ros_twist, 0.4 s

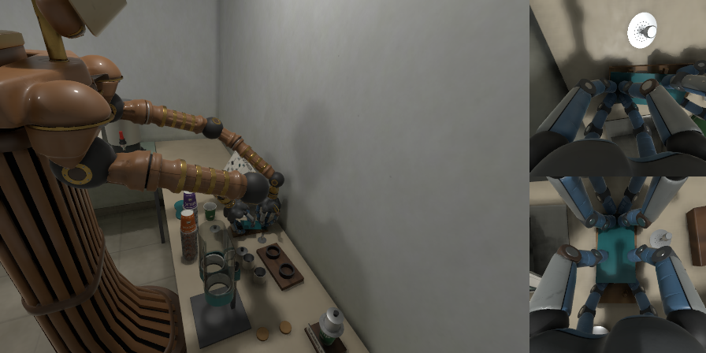R 643 83 42, 50 -3 -87, -66 -66 -35, 56, tips 0 -38 179, 37 0 179, 1 38 179, -38 0 179. L 753 77 33, -14 1 -99, -75 -66 10, 12, tips 0 16 179, 16 0 179, 0 -16 179, -17 0 179. Base. Camera 237 -869 948, 40 77 -50, 91 -40 10

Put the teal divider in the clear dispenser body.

right_twist: {linear: {x: 0.009, y: -0.002, z: 0.013}, angular: {x: -0.01, y: -0.22, z: 0.00}}
right_gripper: {position: 0.056}
right_thumb: {thumb_x: 0.000, thumb_y: 0.000, thumb_z: 0.000}
right_index: {index_x: 0.000, index_y: 0.000, index_z: 0.000}
right_middle: {middle_x: 0.000, middle_y: 0.000, middle_z: 0.000}
right_ring: {ring_x: 0.000, ring_y: 0.000, ring_z: 0.000}
left_twist: {linear: {x: 0.000, y: 0.000, z: 0.008}, angular: {x: 0.00, y: 0.00, z: 0.00}}
left_gripper: {position: 0.015}
left_thumb: {thumb_x: 0.000, thumb_y: 0.000, thumb_z: 0.000}
left_index: {index_x: 0.000, index_y: 0.000, index_z: 0.000}
left_middle: {middle_x: 0.000, middle_y: 0.000, middle_z: 0.000}
left_ring: {ring_x: 0.003, ring_y: -0.001, ring_z: 0.000}
cmd_vel: {linear: {x: 0.000, y: 0.000}, angular: {z: 0.000}}
